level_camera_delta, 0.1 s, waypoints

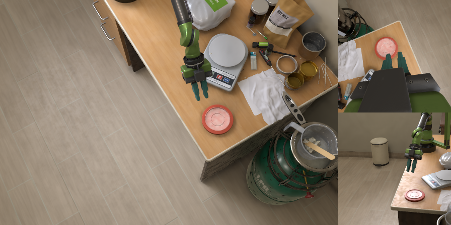R 77 1179 494, 20 79 -58, -95 0 -32, 20. Camera 1312, -3 94 34, 100 3 0

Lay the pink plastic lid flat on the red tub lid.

done
